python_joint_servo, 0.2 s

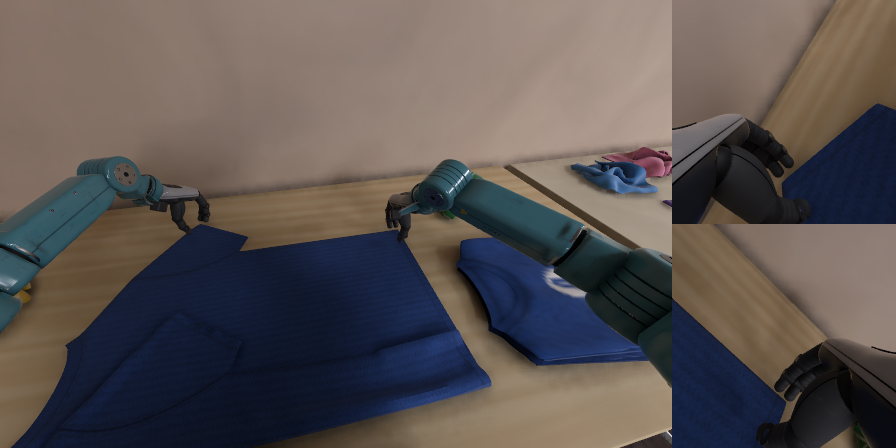R joints 85 29 -70 76 -130 64 -144, 695 -154 813, 1 0 -100, 98 21 1, 38, tips 15 20 124, 21 73 125, 4 73 125. L joints 82 39 -54 51 73 -58 -14, 721 364 814, 1 -1 -100, -95 31 -1, 37, tips 15 -21 124, 21 -73 125, 4 -73 125. Torso joints 179. Base. Head 0 40. Camera 211 0 1241, 77 0 -64, 0 -100 0
right.servo_j([1.481, 0.502, -1.226, 1.331, -2.271, 1.112, -2.519])
right.gripper.move(0.038)
right.move_thumb(0.015, 0.020, 0.124)
right.move_index(0.021, 0.073, 0.125)
right.move_middle(0.004, 0.073, 0.125)
left.servo_j([1.435, 0.685, -0.949, 0.897, 1.266, -1.020, -0.251])
left.gripper.move(0.037)
left.move_thumb(0.015, -0.021, 0.124)
left.move_index(0.021, -0.073, 0.125)
left.move_middle(0.004, -0.073, 0.125)
torso.move(0.179)
base.move(0.000, 0.000, 0.000)
head.move(-0.001, 0.698)

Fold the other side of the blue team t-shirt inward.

right.servo_j([1.477, 0.499, -1.225, 1.318, -2.273, 1.089, -2.529])
right.move_thumb(0.016, 0.020, 0.124)
left.servo_j([1.436, 0.677, -0.946, 0.882, 1.266, -1.008, -0.262])
left.gripper.move(0.038)
left.move_index(0.021, -0.072, 0.125)
left.move_middle(0.004, -0.072, 0.125)
